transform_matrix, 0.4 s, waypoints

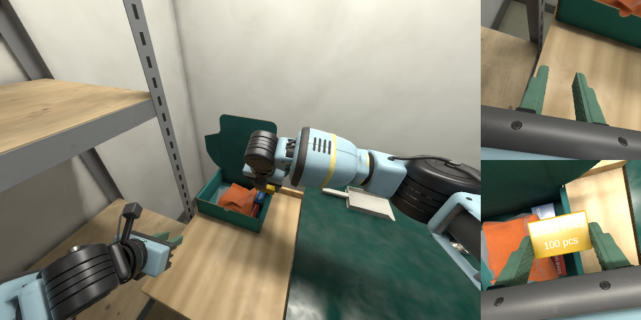R 617 -152 117, 36 -22 -91, -51 -86 1, 64. L 480 129 101, 65 -30 -70, -42 -91 0, 30. Base. Head -8 36. Camera 218 -12 525, 80 -11 -59, -14 -99 0
right matrix: 0.783 -0.511 0.356 0.617 -0.460 -0.860 -0.222 -0.152 0.420 0.010 -0.908 0.117; gripper: 0.064
left matrix: 0.636 -0.418 0.648 0.480 -0.290 -0.909 -0.301 0.129 0.715 0.003 -0.699 0.101; gripper: 0.030
base: 0.000 0.000 0.000
head: -0.137 0.630

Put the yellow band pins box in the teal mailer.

right matrix: 0.781 -0.512 0.357 0.662 -0.461 -0.859 -0.223 -0.070 0.421 0.009 -0.907 0.102; gripper: 0.061
left matrix: 0.637 -0.418 0.648 0.480 -0.290 -0.908 -0.301 0.129 0.715 0.004 -0.699 0.101
